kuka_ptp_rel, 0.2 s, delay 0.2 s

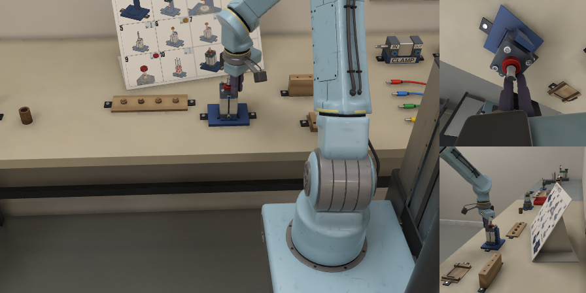R joints 94 33 32 113 -38 48 -15, 220 -430 108, 0 0 -100, -69 -72 0, 7. Torso joints 536. Camera 323 706 901, -4 -75 -66, -100 5 1

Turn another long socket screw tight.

PTP_REL {A1 0.76, A2 -0.01, A3 0.92, A4 0.34, A5 -0.55, A6 -0.29, A7 -3.46}
GRIP(22.2)
